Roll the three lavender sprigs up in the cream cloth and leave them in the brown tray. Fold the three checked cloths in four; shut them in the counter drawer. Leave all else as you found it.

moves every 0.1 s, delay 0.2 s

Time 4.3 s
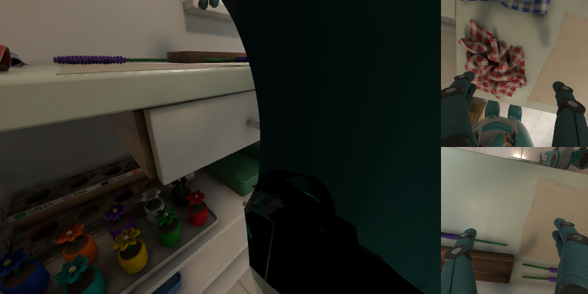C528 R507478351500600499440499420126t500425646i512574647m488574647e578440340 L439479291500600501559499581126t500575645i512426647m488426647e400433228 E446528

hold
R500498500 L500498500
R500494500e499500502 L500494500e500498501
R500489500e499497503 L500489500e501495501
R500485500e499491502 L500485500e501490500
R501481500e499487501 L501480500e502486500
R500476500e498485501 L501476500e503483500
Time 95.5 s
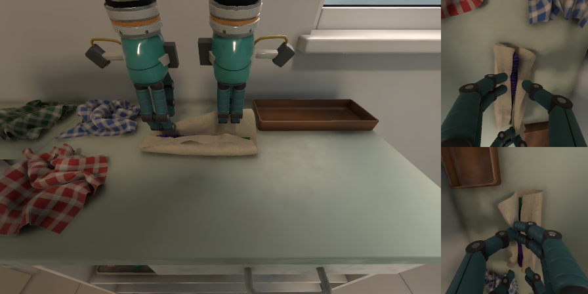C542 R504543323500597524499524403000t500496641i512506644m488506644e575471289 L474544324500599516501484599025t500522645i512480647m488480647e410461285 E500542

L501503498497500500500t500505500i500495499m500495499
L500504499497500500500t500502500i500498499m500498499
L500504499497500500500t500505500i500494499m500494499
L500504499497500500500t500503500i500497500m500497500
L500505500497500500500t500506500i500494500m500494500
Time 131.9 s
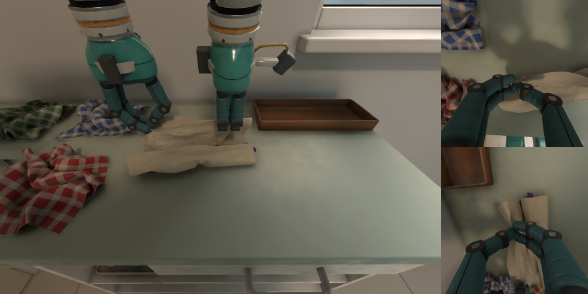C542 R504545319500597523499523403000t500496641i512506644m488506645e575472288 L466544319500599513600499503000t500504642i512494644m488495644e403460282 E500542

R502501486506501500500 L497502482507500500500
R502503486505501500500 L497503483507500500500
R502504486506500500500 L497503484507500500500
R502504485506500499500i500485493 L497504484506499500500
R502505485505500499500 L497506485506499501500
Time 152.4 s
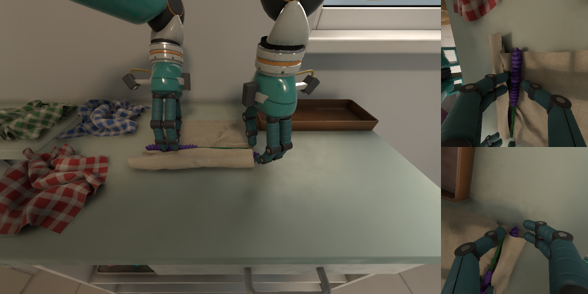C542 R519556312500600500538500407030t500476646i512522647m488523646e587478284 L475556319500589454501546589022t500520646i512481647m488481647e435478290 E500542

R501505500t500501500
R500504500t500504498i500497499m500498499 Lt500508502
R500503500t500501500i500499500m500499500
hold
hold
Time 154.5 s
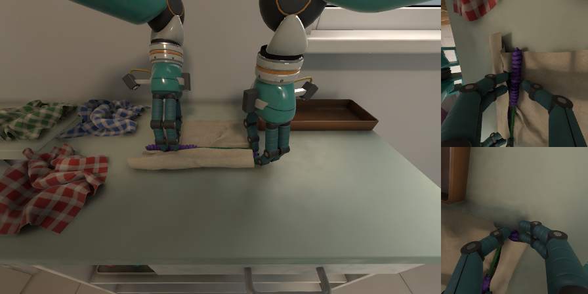C542 R520558311500600500538500407012t500486645i512514646m488515646e587480284 L475556319500589454501546589023t500521645i512481647m488481647e435478290 E500542

hold
Rt500504499i500498500m500497499
hold
Lt500506501
hold
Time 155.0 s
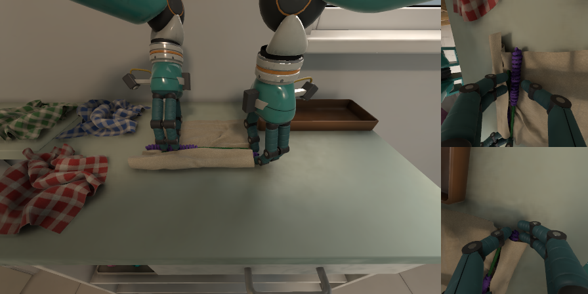C542 R520559311500600500538500407010t500487645i512513646m488515646e587480284 L475556320500589454501546589022t500520646i512481647m488481647e435478290 E500542

hold
Rm500496499
R501500500i500499499
R503501500t500503499
R506501500
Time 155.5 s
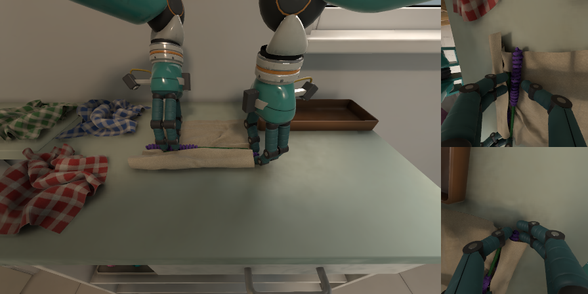C542 R519558311500600500538500407008t500488645i512511646m488515646e587480284 L475556320500589454501546589022t500520645i512481647m488481647e435478290 E500542

R508500500
R510500500 Lt500505502
R511500500m500496499e508495498
R511500499t500503499i500499500
R511500499
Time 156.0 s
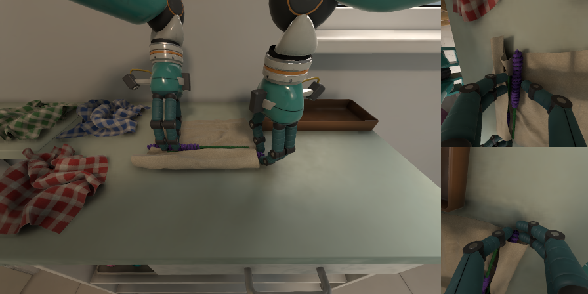C542 R523559311500600500538500407007t500488645i512510645m488515646e590479283 L475556319500589454501546589022t500520645i512481647m488481647e435478290 E500542

R511500499
R511500500t500503499m500495499
R508500500 Lt500505501
R506500500t500504499i500499500m500495498
R504500500m500495498
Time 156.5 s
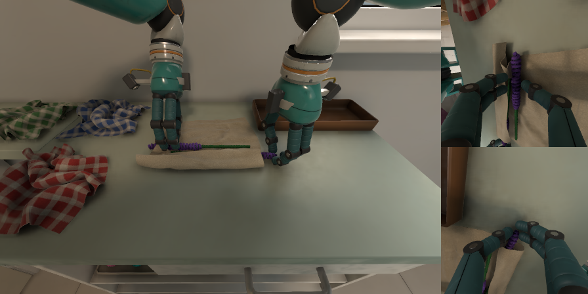C542 R529558311500600500538500407006t500489645i512510645m488514647e595477281 L475556320500589454501546589022t500520645i512481647m488481647e435478290 E500542

R502500500
Rt500504498i500499500m500494498
Ri500499500
Rt500505498
R501501500i500499500m500493498
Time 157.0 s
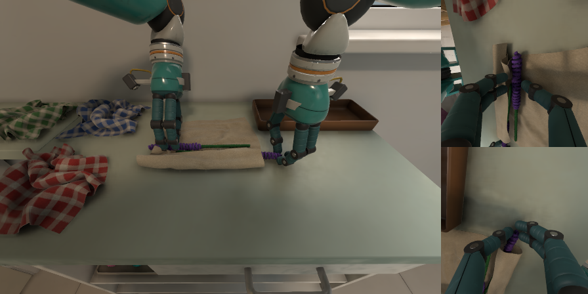C542 R531558311500600500538500407005t500489645i512509645m488514647e596477281 L475556320500589454501546589022t500520645i512481647m488481647e435478290 E500542

R503501500 Lt500505502
R505500500
R507500500
R508500500i500499500
R509500500
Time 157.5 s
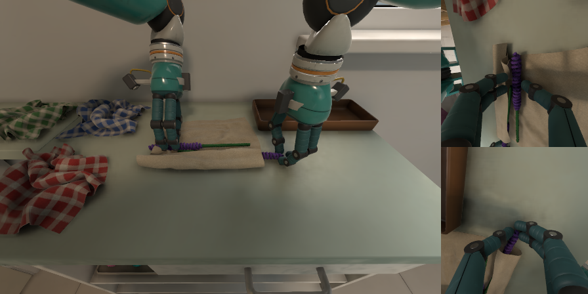C542 R532558311500600500538500407004t500490644i512508645m488514647e597477280 L475556320500589454501546589022t500520645i512481647m488481647e435478290 E500542

R509500499
R509501499
R507500500
R505500500
R504500500
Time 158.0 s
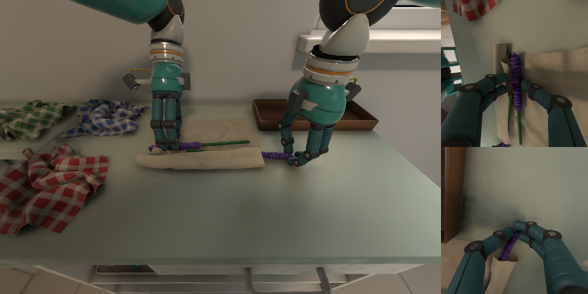C542 R537558310500600500538500407003t500490644i512507645m488514647e601476278 L475556320500589454501546589022t500520645i512481647m488481647e435478290 E500542

hold
hold
hold
hold
R498500501
R496500501
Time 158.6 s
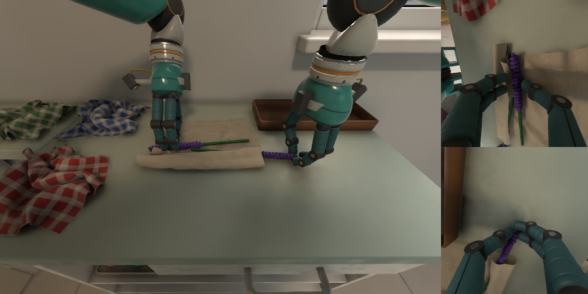C542 R538558310500600500538500407003t500490644i512507645m488514647e602476277 L475556320500589454501546589022t500520645i512481647m488481647e435478290 E500542

R495500501
R494500501t500504499m500493498
R493500501
R492500501
R492500501m500492497
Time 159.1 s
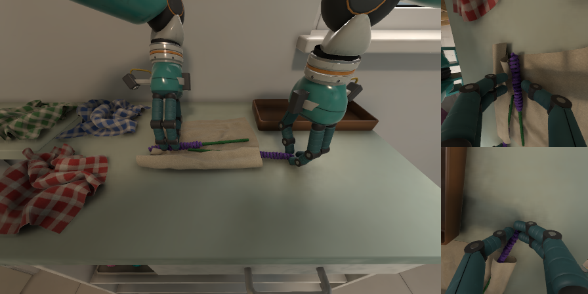C542 R536558310500600500538500407003t500490644i512507645m488513647e600477278 L475556320500589454501546589022t500520645i512481647m488481647e435478290 E500542

R491500501t500505498i500499500
R490501501
R491501501
R491500501
R491500501
